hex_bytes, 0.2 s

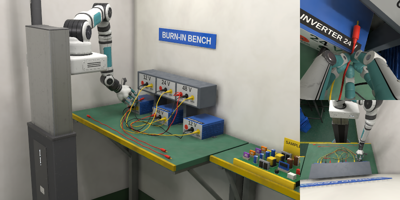R -88 665 2490, 65 64 41, 34 24 -91, 10, tips 0 -13 147, 13 -4 147, 8 11 147, -8 11 148, -13 -5 147. Base. Camera 752, 0 25 97, 100 -1 0

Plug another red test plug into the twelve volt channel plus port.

7F4804807800800800F8B80082180B7EF81380D7EA7D680D8107EA80382680680F800800800
